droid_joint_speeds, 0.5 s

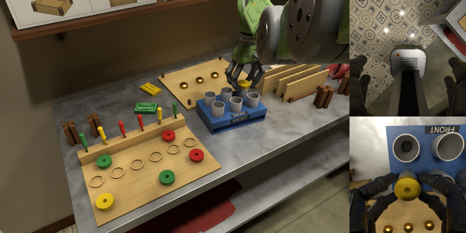R joints 71 42 8 41 145 109 32, 266 -737 97, 0 0 -100, 74 67 0, 34, tips 19 -25 145, 18 25 145, -18 25 145, -18 -25 146. L joints -30 -35 88 59 119 149 -120, 388 15 218, 0 0 -100, 0 -100 0, 126, tips 18 74 147, 18 -74 147, -18 -74 147, -18 74 147. Torso joints 807. Base. Camera 178 0 554, 34 -70 -63, -92 -39 -6

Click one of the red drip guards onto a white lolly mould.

[-0.06, -0.41, 0.42, 0.37, -0.32, 0.57, -0.26, 0.69, 0.000, 0.000, 0.000, 0.000, -0.002, 0.001, 0.000, -0.002, 0.002, 0.000, 0.002, 0.001, 0.01, -0.01, 0.00, 0.01, 0.00, 0.00, 0.00, 0.00, 0.000, 0.000, 0.000, 0.000, 0.000, 0.000, 0.000, 0.000, 0.000, 0.000, 0.000, 0.000, 0.000, 0.000, 0.000, 0.000]
